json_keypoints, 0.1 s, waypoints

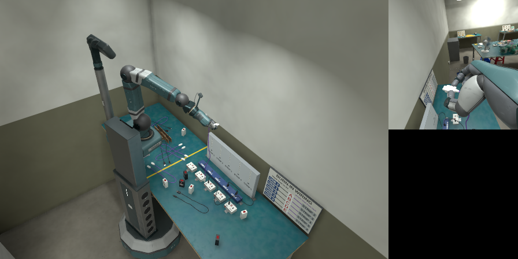R 213 -474 642, 63 -37 -68, -51 -86 -1, 4, tips 18 33 107, 18 59 109, 6 45 63. Base. Camera -758 -1164 1617, 57 50 -65, 67 -75 1
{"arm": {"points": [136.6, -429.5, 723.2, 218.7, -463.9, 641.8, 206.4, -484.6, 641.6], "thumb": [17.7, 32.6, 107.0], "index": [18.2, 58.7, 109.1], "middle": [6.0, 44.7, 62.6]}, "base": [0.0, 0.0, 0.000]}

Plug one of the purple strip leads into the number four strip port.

{"arm": {"points": [135.2, -430.5, 723.4, 216.6, -466.1, 642.2, 206.4, -483.4, 642.0], "thumb": [18.1, 45.7, 99.2], "index": [21.4, 43.7, 99.1], "middle": [6.0, 45.7, 61.8]}, "base": [-0.2, 0.0, 0.001]}
